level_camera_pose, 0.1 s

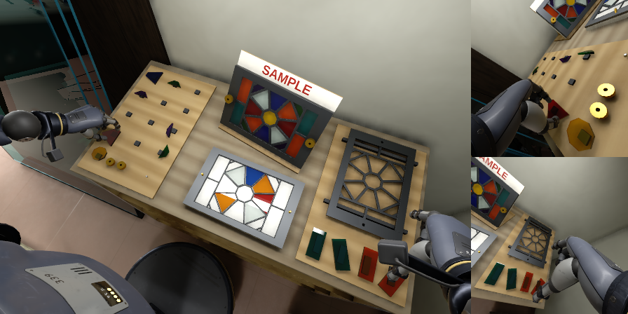R 277 458 47, 0 100 0, 54 0 84, 72, tips 15 -12 123, 15 106 124, 6 44 74, -10 40 66, -21 39 60. L -409 673 400, 9 98 17, -79 17 -59, 19, tips 15 -23 124, 15 -71 125, 6 -43 73, -10 -40 65, -21 -39 58. Base. Camera 708, -2 91 42, 100 3 0
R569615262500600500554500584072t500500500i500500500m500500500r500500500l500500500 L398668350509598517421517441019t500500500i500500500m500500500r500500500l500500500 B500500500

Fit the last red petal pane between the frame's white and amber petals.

L398668350509598516421517441004t500491498i501508498m500500497r500500497l501500498
